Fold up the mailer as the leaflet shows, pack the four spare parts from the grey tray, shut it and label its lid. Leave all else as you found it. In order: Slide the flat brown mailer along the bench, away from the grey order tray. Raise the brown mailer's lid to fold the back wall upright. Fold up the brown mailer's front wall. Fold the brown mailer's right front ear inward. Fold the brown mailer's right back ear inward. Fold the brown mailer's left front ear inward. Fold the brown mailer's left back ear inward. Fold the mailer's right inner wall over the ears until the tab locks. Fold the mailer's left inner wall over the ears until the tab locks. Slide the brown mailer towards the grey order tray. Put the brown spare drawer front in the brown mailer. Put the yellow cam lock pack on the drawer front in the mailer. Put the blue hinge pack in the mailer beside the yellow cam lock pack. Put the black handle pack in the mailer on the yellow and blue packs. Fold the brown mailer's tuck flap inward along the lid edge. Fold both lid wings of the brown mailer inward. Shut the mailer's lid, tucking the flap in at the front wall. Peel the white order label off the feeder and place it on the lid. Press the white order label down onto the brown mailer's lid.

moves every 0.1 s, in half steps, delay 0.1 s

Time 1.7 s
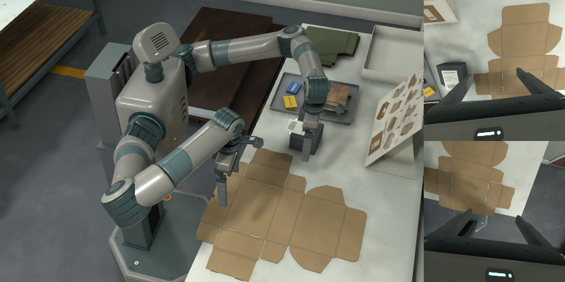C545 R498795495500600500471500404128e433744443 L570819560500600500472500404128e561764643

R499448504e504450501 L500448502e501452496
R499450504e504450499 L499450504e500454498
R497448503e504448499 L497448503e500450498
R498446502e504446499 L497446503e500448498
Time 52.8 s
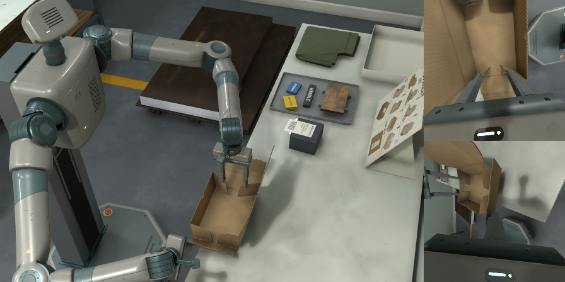C545 R465850476523571567477570433000e365804422 L504854547503600498405503532073e490773632

hold
R507508495500500500540
R520528482500500500540
R538528486500500500540
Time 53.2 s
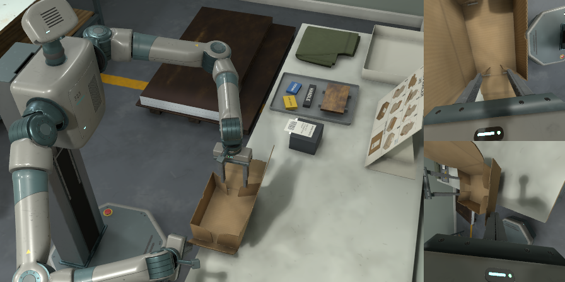C545 R465851476523571567477571433030e366804423 L504854547503600498405503532073e490773632

R557506513500500500540
R562480544498500500540 L496526501503500503500
R558468570498500500523 L489534485505500507500
R543472565 L486538479504500509500
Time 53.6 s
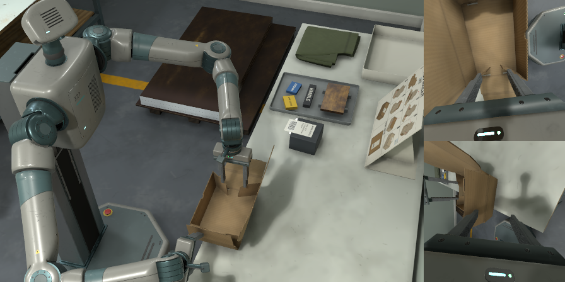C545 R474851478523571567477571433103e376808426 L504855546503600499405503532073e490774630

R525484542
L494530499
hold
R501498504
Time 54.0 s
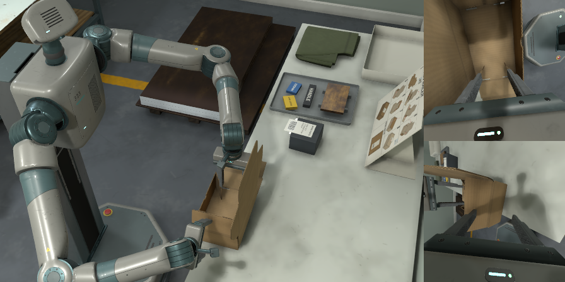C545 R478849485522571567477570433103e379808428 L502856543500600500405500532074e489775626

hold
R503500507500500500492
R510506531498500502500
R520514558493500503500
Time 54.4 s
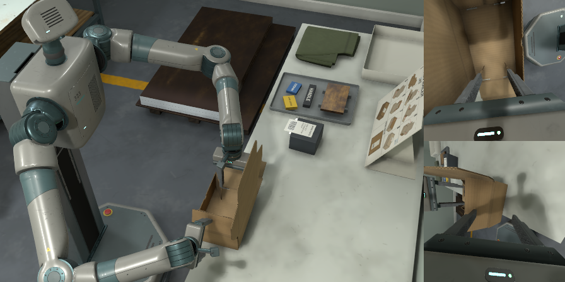C545 R478849485523571567477570433095e380809428 L502856543501600500405501532074e489775626

R526522577489500504492
R527524582485500505500
R523526571471500510492
R517524555456498513500
